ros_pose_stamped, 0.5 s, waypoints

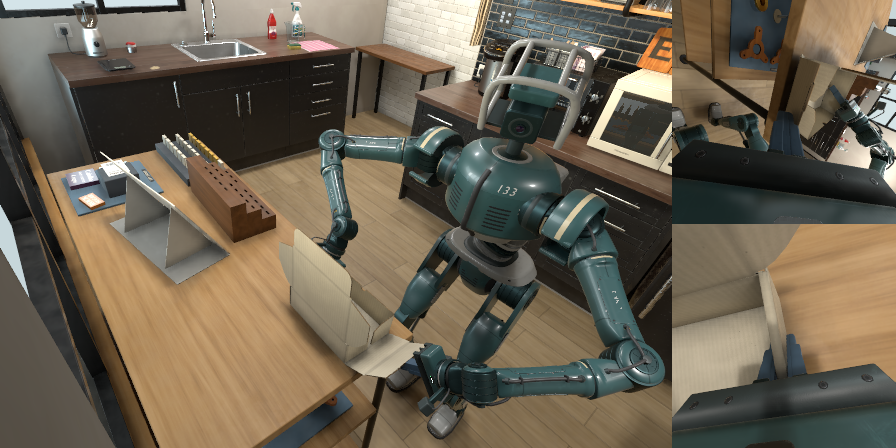R 497 -223 26, 54 1 -84, 2 -100 -1, 9. L 481 136 70, 1 -77 -64, 2 -64 77, 0. Base. Camera 992 423 875, -53 -60 -60, -78 62 7
right_pose: {position: {x: 0.4969, y: -0.2230, z: 0.0264}, orientation: {x: -0.959, y: -0.006, z: -0.284, w: 0.006}}
right_gripper: {position: 0.0092}
left_pose: {position: {x: 0.4815, y: 0.1357, z: 0.0702}, orientation: {x: 0.905, y: 0.011, z: 0.000, w: 0.425}}
left_gripper: {position: 0.0000}
base: {forward: 0.0000, left: 0.0000, turn_left: 0.000}

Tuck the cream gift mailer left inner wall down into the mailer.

right_pose: {position: {x: 0.4981, y: -0.2241, z: 0.0190}, orientation: {x: -0.955, y: -0.009, z: -0.296, w: 0.006}}
right_gripper: {position: 0.0081}
left_pose: {position: {x: 0.4816, y: 0.1226, z: 0.0778}, orientation: {x: 0.908, y: 0.010, z: -0.004, w: 0.419}}
left_gripper: {position: 0.0003}
base: {forward: 0.0000, left: -0.0001, turn_left: 0.000}
